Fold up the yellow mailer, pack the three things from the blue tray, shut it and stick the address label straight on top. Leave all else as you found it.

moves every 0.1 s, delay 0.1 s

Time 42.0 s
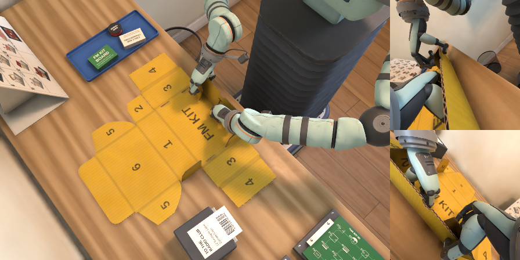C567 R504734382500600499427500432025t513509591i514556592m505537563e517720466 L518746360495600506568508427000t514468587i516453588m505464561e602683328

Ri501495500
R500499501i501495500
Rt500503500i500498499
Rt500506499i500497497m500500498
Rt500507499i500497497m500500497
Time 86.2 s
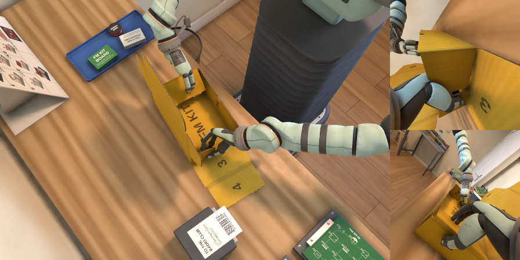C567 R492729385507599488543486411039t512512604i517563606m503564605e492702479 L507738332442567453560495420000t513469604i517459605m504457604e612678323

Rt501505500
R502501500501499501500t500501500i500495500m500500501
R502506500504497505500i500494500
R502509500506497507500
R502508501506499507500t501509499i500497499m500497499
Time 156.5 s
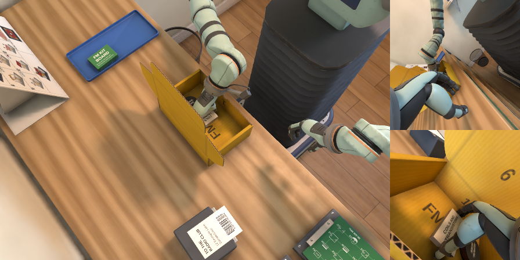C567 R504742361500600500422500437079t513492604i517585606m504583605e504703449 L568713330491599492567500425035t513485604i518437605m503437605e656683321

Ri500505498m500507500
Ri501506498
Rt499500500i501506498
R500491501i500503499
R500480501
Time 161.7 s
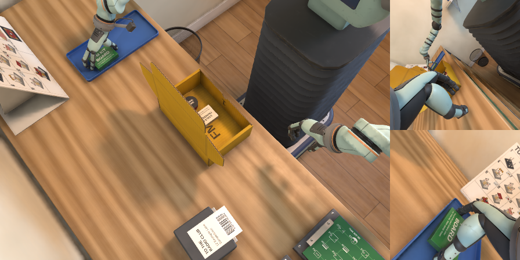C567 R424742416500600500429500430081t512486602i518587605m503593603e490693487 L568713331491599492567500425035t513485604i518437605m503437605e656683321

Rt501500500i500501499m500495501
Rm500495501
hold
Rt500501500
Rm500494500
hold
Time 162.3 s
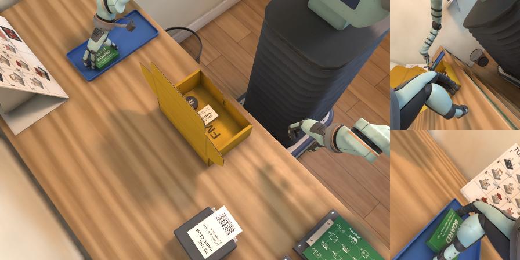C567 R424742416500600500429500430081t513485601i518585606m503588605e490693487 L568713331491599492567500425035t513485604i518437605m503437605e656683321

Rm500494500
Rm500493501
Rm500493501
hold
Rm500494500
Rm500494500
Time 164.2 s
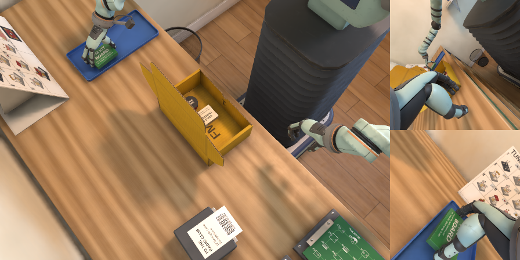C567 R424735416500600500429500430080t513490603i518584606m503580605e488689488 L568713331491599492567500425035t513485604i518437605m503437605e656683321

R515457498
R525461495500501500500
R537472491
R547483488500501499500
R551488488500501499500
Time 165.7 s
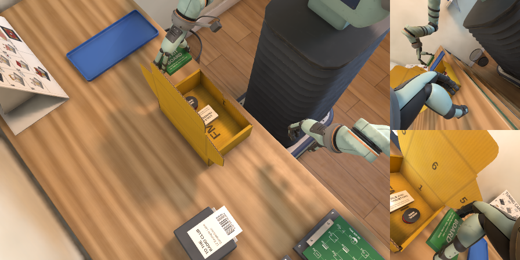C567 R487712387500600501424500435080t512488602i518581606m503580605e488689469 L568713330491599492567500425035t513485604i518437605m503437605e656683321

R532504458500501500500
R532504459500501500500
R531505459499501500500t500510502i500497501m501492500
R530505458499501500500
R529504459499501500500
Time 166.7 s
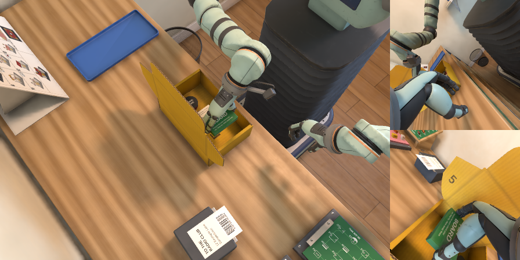C567 R515717348500600501422500437078t514491603i517583606m504581606e505689431 L568713330491599492567500425035t513485604i518437605m503437605e656683321

hold
hold
hold
Rt498505501m500490499
R499498502
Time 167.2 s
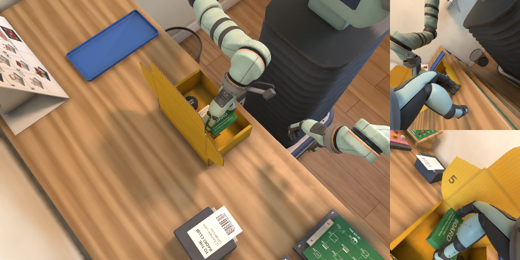C567 R515717348500600500422500437078t514491603i517583606m504581606e505689431 L568713330491599492567500425035t513485604i518437605m503437605e656683321

hold
hold
R500499502
hold
R500505501500501500500
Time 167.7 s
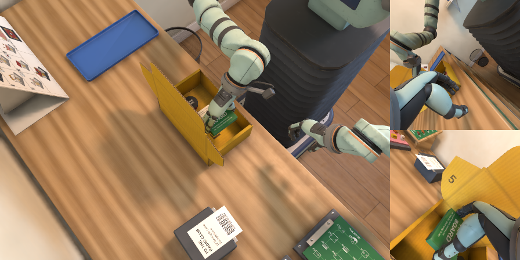C567 R514717348500600500422500437079t513490603i517582606m503580605e505689432 L568713330491599492567500425035t513485604i518437605m503437605e656683321

R500516500t497507501i501495501
R500528500
R500538501
R501539501
R501531501
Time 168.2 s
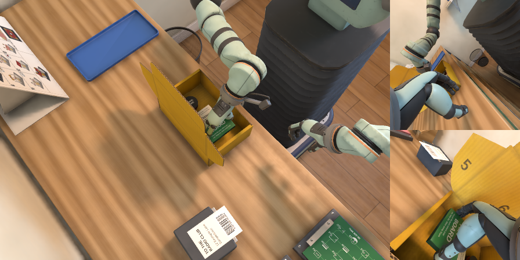C567 R514734348500600501422500438079t512490603i518582606m504580605e508695433 L568713330491599492567500425035t513485604i518437605m503437605e656683321

R500522502499501500500e503504501
R500515502
R500508502
hold
Rt499506501i499495501m500493500
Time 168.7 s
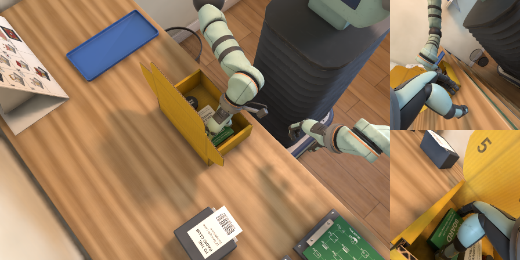C567 R514742348500600499421499439079t512490603i518582606m504581605e509696434 L568713331491599492567500425035t513485604i518437605m503437605e656683321

Ri499494501m500491500
hold
R500499501500500500500
hold
hold
hold
R500498501500500500500
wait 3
Rt500504501i500496501m500493500
Rt500501500i500499500m500498500
Rt500499500i500501500m500501500
Rt500499500i500501500m500502500
Rt500499500i500502500m500502500
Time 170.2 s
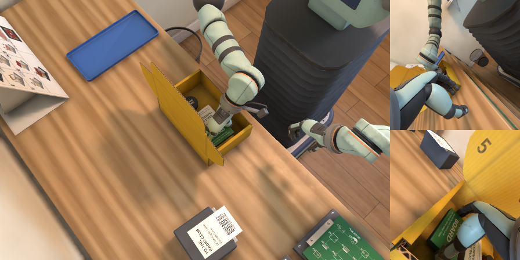C567 R514742348499600499421499439081t513487602i517584606m503582605e509696434 L568713330491599492567500425035t513485604i518437605m503437605e656683321

Rt500499500i500502500m500503500
Rt500497499i500506498m500508500
Rt500494497i500511494m500511498
Rt500496498i500513493
Rt500499499i500506496
Rt500502500i501502499
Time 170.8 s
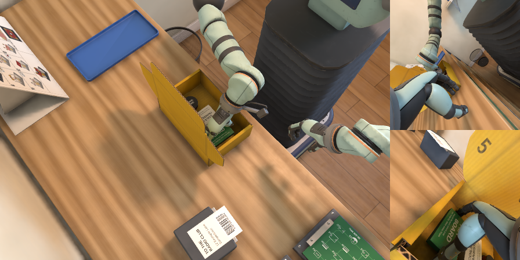C567 R514742348499600499421499439081t513482600i517594602m503593603e509696434 L568713330491599492567500425035t513485604i518437605m503437605e656683321

Rt501502501
Rt500501501
Rt500501501
Rt500501500
hold
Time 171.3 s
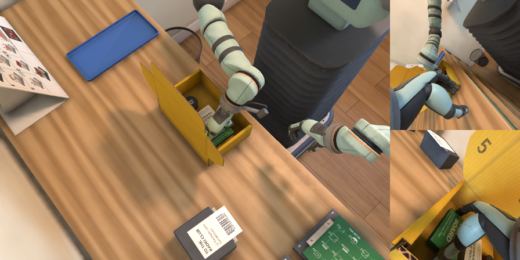C567 R514742348499600499421499439081t513485601i518592603m503594603e509696434 L568713330491599492567500425035t513485604i518437605m503437605e656683321

hold
hold
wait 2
R500497502
R500490502500500499500
R500481502i500502499
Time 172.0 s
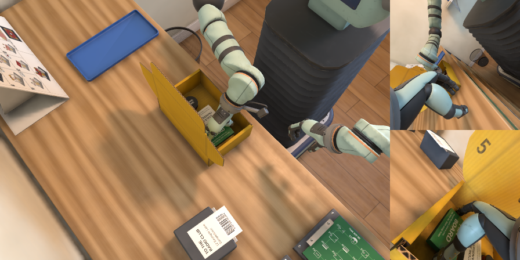C567 R514740348500600500421500439081t513486601i518592603m503594603e509696434 L568713330491599492567500425035t513485604i518437605m503437605e656683321

R500472501
R500465501
R500463501
R500464501e495486493
R500470502
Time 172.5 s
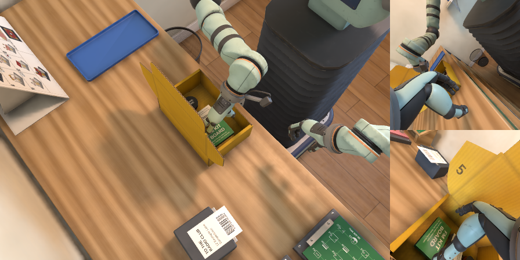C567 R514723348500600499421500439081t513486601i518591603m503594603e506691432 L568713330491599492567500425035t513485604i518437605m503437605e656683321

R501477502
R500487501
R500495501
hold
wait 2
Ri500501499
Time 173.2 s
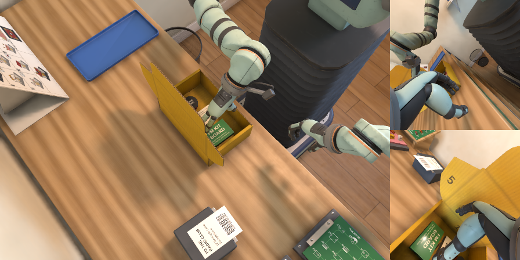C567 R514717348500600500421500439081t513486601i518591604m503594603e506689431 L568713330491599492567500425035t513485604i518437605m503437605e656683321

Rt500501501i499500500m500498501
Rt500503502i500499501m500497502
Rt500504502i500499501m500496502
hold
hold
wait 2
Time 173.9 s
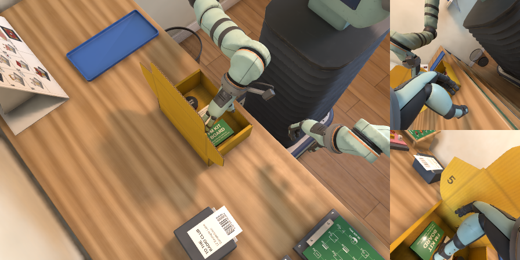C567 R514717348500600500421500439081t513489603i518587605m503590605e506689431 L568713330491599492567500425035t513485604i518437605m503437605e656683321

R501498502 L501498502
R503498504 L503498503 B502500500
R505498506 L505499506 B506500500
R506499507 L506499507 B510500500
R506500507501500500500 L506499507 B511500500
R506500507 L506499507 B511500500
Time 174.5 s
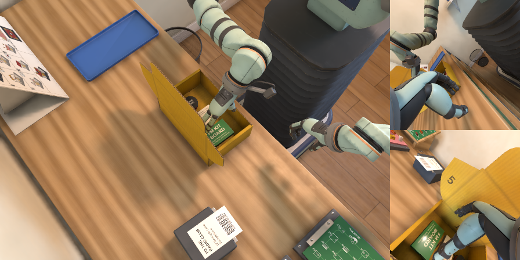C567 R515717348500600500421500439081t513489603i518587605m503590605e503690430 L568713331490599492567500426035t513485604i518437605m503437605e656683320

R507498507 L507498507 B509500500
R506497506 L506498506 B506500500
hold
hold
hold
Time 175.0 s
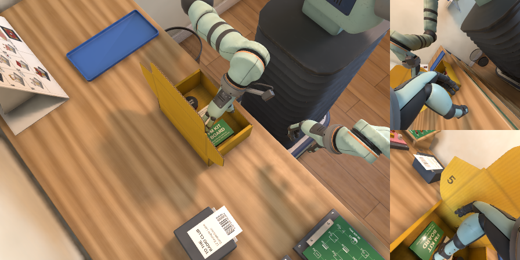C567 R514717348500600500421500439081t513489603i518587605m503590605e502691428 L568713330491599492567500426035t513485604i518437605m503437605e657682319

hold
hold
R496494506499493501500t499504501i500496500m500495500 L488491500501502501500t500503500i500497500m500497500
R492489513498484502500t499509501i500491500m500490500 L476483500502504503500
R486486519497478503500t500512501i500489500m500488500 L465477502502506504500
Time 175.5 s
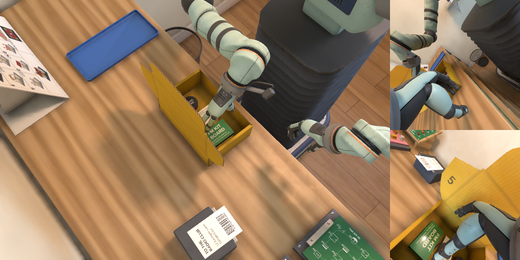C567 R513715349499600499426499432081t513491604i518585606m503588605e498691432 L565711330489599494565502424037t513486604i518436605m503436605e651682317

R483483523497474503500t500514500m500488500 L459473503502508505500
R482483524497472504500t500512500i500492499m500488500 L457471503502508505500
R482482524497472504500t500512500i500490500m500488500 L457471502502508506500
R483482524497472503500t500504500i500496500m500498500 L458472501502509506500
R483482524497471503500t500508500i500494500m500498500 L458473499502510506500
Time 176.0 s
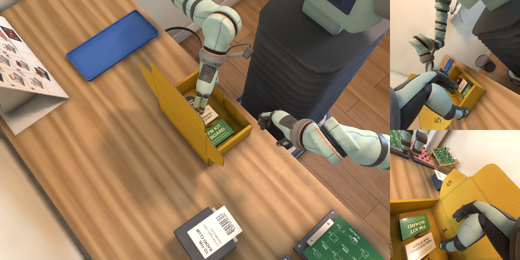C567 R504707361494599492469490405048t513509605i517569605m503570605e484687454 L541696331480598501552511415041t512487604i518434605m503434605e625679312

R482483524497471504500t500503500i500497500m500497500 L457477494501514506500
R482483524497472504500t500503500m500497500 L457483488499519506500
R482482524497472503500t500499500 L462490483496524505500
R481482524497472503500t500501500i500498500 L468496480495525505500
R482482523497471503500t500499500i501500500m500498500e497493518 L475499481495522504500
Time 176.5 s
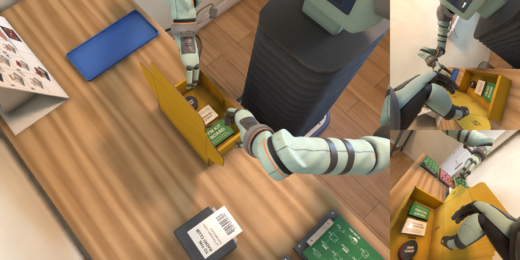C567 R494698373493598482524484404041t513513605i517566605m503568605e479680473 L518688325473596509518514403041t512487604i518434605m503434605e594669317

R482482523497471503500e498495511 L483500486495517503500
R482484520498472503500i500501500e498494504 L493500493497509502500
R481485516498472504500
R480487508497471505500
R478491500498471505500
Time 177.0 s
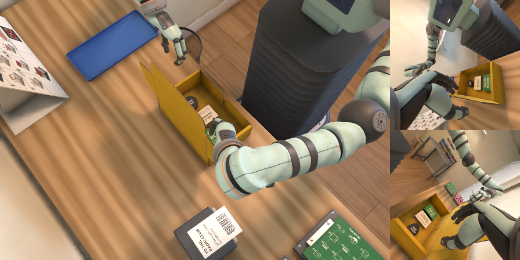C567 R483689384498596474571483432041t513512605i518566605m503566605e478676474 L511688320471595511496510401041t512487604i518434605m503434605e584663322

R474495490498472506500 L502499499
R473498483498473506500
R477500482498477506500
R482499485499482505500
R491499492500491503500
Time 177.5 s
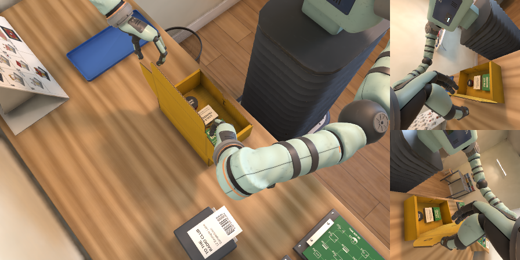C567 R469688377503595469596488475041t513512605i518566605m503566605e478667452 L511688319471595510497510401041t512487604i518434605m503434605e584663322

R499498498500498502500
hold
hold
hold
hold
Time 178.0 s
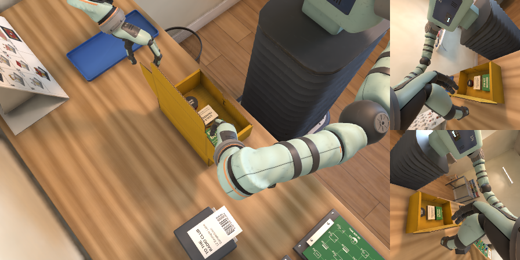C567 R467688375503595469597490480041t513512605i518566605m503566605e479666451 L511688319471595510497510401041t512487604i518434605m503434605e584663322

R502499500
R503499500
hold
hold
L502499501
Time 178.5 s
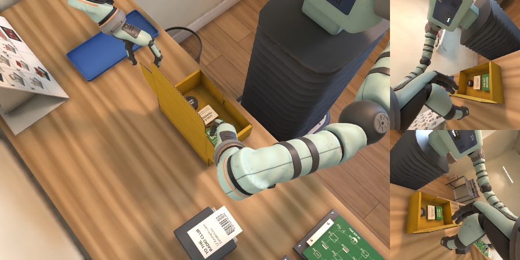C567 R468688375503595469597491480041t513512605i518566605m503566605e479666451 L511688319471595510497510401041t512487604i518434605m503434605e584663322

hold
R501500501 L502500501
R501503502 L502503501499501501500
R502508503 L502508502
R502512502 L502512502
R501514501 L502514501
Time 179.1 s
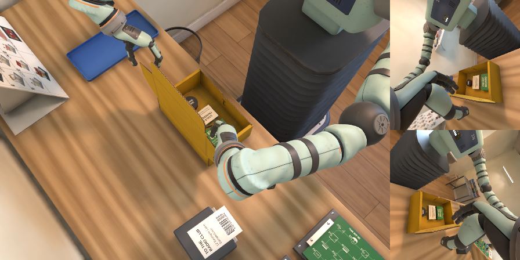C567 R468691376503595469597490480041t513512605i518566605m503566605e479669451 L511691319470595510496509400041t512487604i518434605m503434605e585666322

R501514501 L502514501
R502511501500503499500 L502512501501496499500
R503507501500509497500 L502507502503490499500
R504503501500514496500 L502503504504486499500
R505500501500517496500 L503500505504484499500
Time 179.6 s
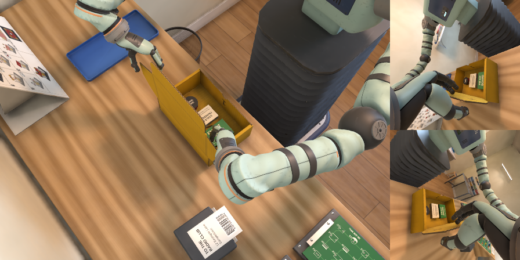C567 R468698375503595469595488471041t513512605i518566605m503566605e479675455 L512698320471595510506512401041t512487604i518434605m503434605e589672321

R506498502500519496500 L504498505504481499500
R507498503500522496500 L505498506504478500500
R509498503499524496500t500501500 L505498507504476500500
R509497503499525496500 L505497508504475500500
R509498502499526496500 L504498508504474501500t501499500
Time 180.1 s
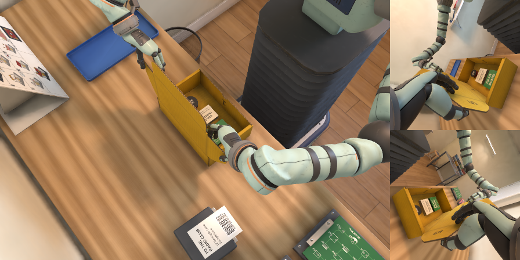C567 R471698376497595469574481435042t512512604i518566605m504566605e479681469 L513698323470595504545518413042t512488604i518434605m503434605e604680316

R509498501498526496500 L503498508505474502500
R509498500497526496500t502502500 L502498509505474502500t502498500e520514501
R509498499497526496500e504508515 L501498509505474502500t503498500e517512501
R509497498496526496500e504509510 L501498509505474502500t503497500e514509501
R509498497496525496500t503503500 L500498509504475503500
